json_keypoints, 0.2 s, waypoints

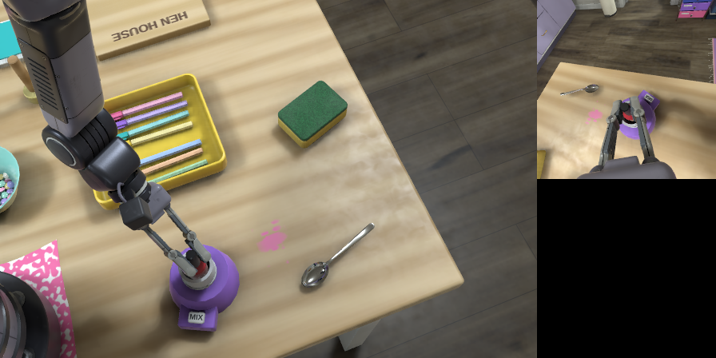R 309 -17 123, 31 -65 -70, -90 -44 1, 12. Camera 346 -250 813, 12 39 -91, 93 -35 -3
{"arm": {"points": [271.0, 60.5, 207.0, 322.9, -9.9, 123.4, 294.6, -24.0, 123.6]}}

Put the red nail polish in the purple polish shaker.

{"arm": {"points": [271.0, 60.4, 202.2, 317.8, -12.5, 118.6, 299.6, -21.5, 118.7]}}
